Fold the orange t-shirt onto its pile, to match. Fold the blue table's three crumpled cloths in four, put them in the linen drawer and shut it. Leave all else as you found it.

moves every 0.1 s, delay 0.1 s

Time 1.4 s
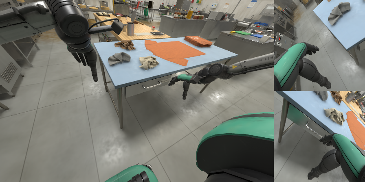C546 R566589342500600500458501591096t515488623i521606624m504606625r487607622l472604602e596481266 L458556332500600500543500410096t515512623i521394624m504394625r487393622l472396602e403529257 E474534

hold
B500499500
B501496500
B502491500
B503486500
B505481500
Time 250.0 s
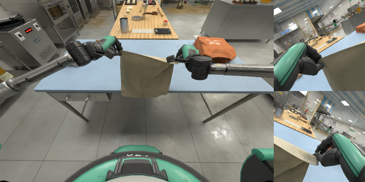C553 R555576363501581559524443578000t516546622i521557625m504555624r487552622l472554609e615524267 L475567366534580549480557420000t517457623i521445625m504450626r487453622l472450609e386555272 E500548

R500513517 L500514515
R500515516 L500515514
R500516514 L499515513
R500516513 L500515511
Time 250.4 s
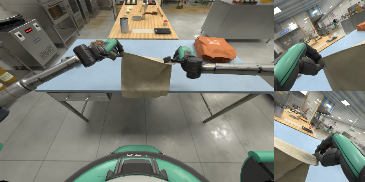C553 R555583370500581559524443578000t516546622i521557625m504555624r487552622l472554609e611526273 L475574372534580549480557420000t517457623i521445625m504450626r487453622l472450609e389558274 E500548

R500515511 L500514509
R500515509 L500514508501500500500
R500514508501500500500 L500514507502500500500
R500515507502500500500e492505509 L500514506502500499500
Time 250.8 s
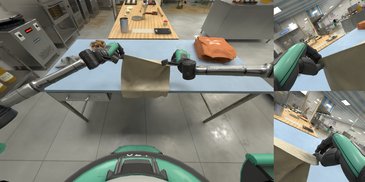C553 R555589374501581559524443578000t516546622i521557625m504555624r487552622l472554609e609529276 L475580376534580550480558421000t517457623i521445625m504450626r487453622l472450609e391562274 E500548

R500514507 L500513505
R500514506502500499500 L499513504502500500500
R500514504 L499513504
R500513503502500500500 L500512503501500499500
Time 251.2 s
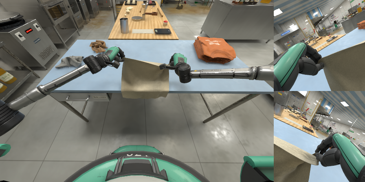C553 R555596377501579561523440577000t516546622i521557625m504555624r487552622l472554609e606532280 L475586378534578552480560423000t517457623i521445625m504450626r487453622l472450609e393566274 E500548

R501511503 L501511502501500499500e502506500
R500511503501500500500 L500511502
R500510502501500499500 L500509502501499500500
R500508502e495502504 L500506501
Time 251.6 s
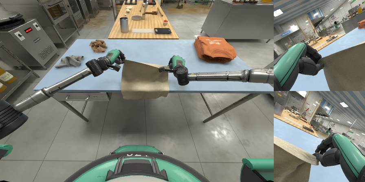C553 R555600378501578563523439576000t516546622i521557625m504555624r487552622l472554609e604535281 L475590379535578553481561423000t517457623i521445625m504450626r487453622l472450609e395568273 E500548

Re497500503 L500504500501500500500
R500501500
hold
hold
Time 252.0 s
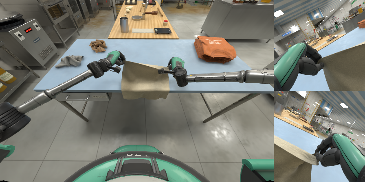C553 R555601378502578563523439575000t516546622i521557625m504555624r487552622l472554609e604535282 L475591379535577553480562424000t517457623i521445625m504450626r487453622l472450609e395569273 E500548

hold
hold
hold
hold
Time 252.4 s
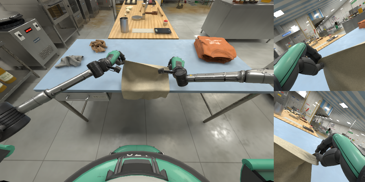C553 R555601378502578563523439575000t516546622i521557625m504555624r487552622l472554609e604535282 L475591379535577553481562424000t517457623i521445625m504450626r487453622l472450609e395569273 E500548

hold
hold
hold
hold
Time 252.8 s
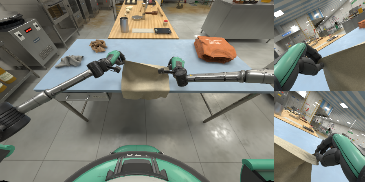C553 R555601378502578563523439575000t516546622i521557625m504555624r487552622l472554609e604535282 L475591379535577553481562424000t517457623i521445625m504450626r487453622l472450609e395569273 E500548

hold
hold
hold
hold
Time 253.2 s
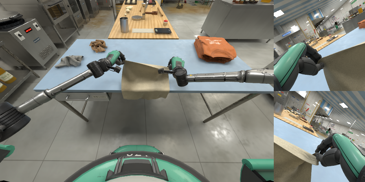C553 R555601378502578563523439575000t516546622i521557625m504555624r487552622l472554609e604535282 L475591379535577553481562424000t517457623i521445625m504450626r487453622l472450609e395569273 E500548

hold
hold
hold
hold
hold
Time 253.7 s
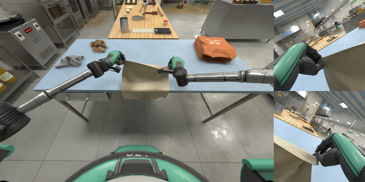C553 R555601378502578563523439575000t516546622i521557625m504555624r487552622l472554609e604535282 L475591379535577553481562424000t517457623i521445625m504450626r487453622l472450609e395569273 E500548

hold
hold
hold
hold
hold
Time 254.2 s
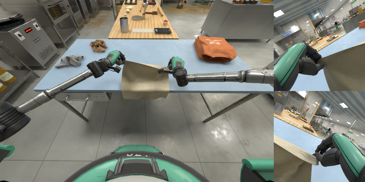C553 R555601378502578563523439575000t516546622i521557625m504555624r487552622l472554609e604535282 L475591379535577553481562424000t517457623i521445625m504450626r487453622l472450609e395569273 E500548

R500499501 L500498501
R500498503 L500498503
R500497506 L500497505
R500497508 L500497507
R500496509 L499496510
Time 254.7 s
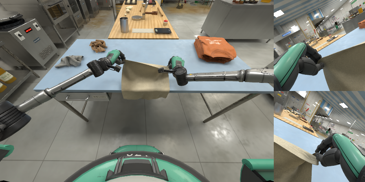C553 R555601380502578563523439575000t516546622i521557625m504555624r487552622l472554609e603535282 L475590381535577553481562424000t517457623i521445625m504450626r487453622l472450609e395568274 E500548

R500495510 L499496511
R500495511 L500495511
R500495511 L500495511
R500496510e494497505 L500496510
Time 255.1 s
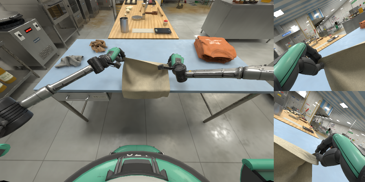C553 R555599385502578563523439575000t516546622i521557625m504555624r487552622l472554609e601534284 L475588386535577553481562424000t517457623i521445625m504450626r487453622l472450609e398566278 E500548

R500496509e495497504 L500496508
R500497506e497498502 L500497506
R500499503e498500502 L500498504
R500499502501500500500
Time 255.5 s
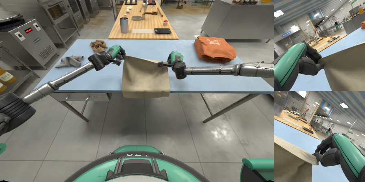C553 R556598388502578563523439576000t516546622i521557625m504555624r487552622l472554609e600534285 L475588389535577553481561424000t517457623i521445625m504450626r487453622l472450609e399565279 E500548

hold
hold
R501499499
hold
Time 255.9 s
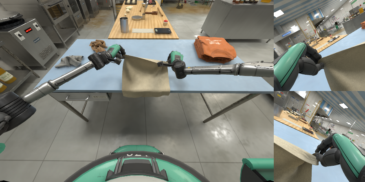C553 R555598389502577563523438575000t516546622i521557625m504555624r487552622l472554609e599534285 L475587389535577553481562424000t517457623i521445625m504450626r487453622l472450609e399565280 E500548

hold
hold
hold
hold
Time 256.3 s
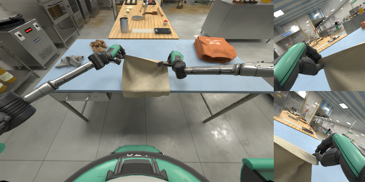C553 R556598388502577563523438575000t516546622i521557625m504555624r487552622l472554609e600534285 L475587389535577553481562424000t517457623i521445625m504450626r487453622l472450609e399565280 E500548

hold
hold
hold
hold
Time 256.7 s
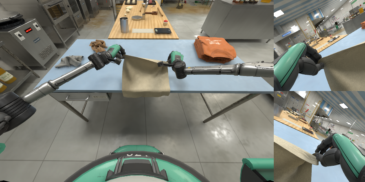C553 R556598388502577563523438575000t516546622i521557625m504555624r487552622l472554609e600534285 L475587389535577553481562424000t517457623i521445625m504450626r487453622l472450609e399565280 E500548

hold
R500500499 L500500499
R500500498 L500501497
R500501495499500500500 L500502494
